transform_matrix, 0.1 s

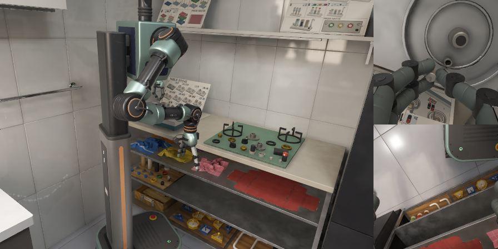R 152 -275 868, 0 0 -100, 0 100 0, 126, tips 0 -75 146, 12 74 147, -12 74 147. L 417 640 918, 1 0 -100, -70 72 0, 0, tips 0 8 145, 12 -9 147, -12 -9 147. Base. Camera -433 -1201 1446, 49 80 -34, 86 -51 5
right matrix: -1.000 0.001 0.004 0.152 0.001 1.000 -0.001 -0.275 -0.004 -0.001 -1.000 0.868; gripper: 0.126; thumb: 0.000 -0.075 0.146; index: 0.012 0.074 0.147; middle: -0.012 0.074 0.147
left matrix: -0.717 -0.697 0.006 0.417 -0.697 0.717 0.000 0.640 -0.004 -0.004 -1.000 0.918; gripper: 0.000; thumb: 0.000 0.008 0.145; index: 0.012 -0.009 0.147; middle: -0.012 -0.009 0.147
base: 0.000 0.000 0.000

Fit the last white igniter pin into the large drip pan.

right matrix: -1.000 0.001 0.005 0.152 0.001 1.000 -0.002 -0.275 -0.005 -0.002 -1.000 0.868
left thumb: 0.000 0.003 0.143; index: 0.012 -0.006 0.145; middle: -0.012 -0.005 0.146
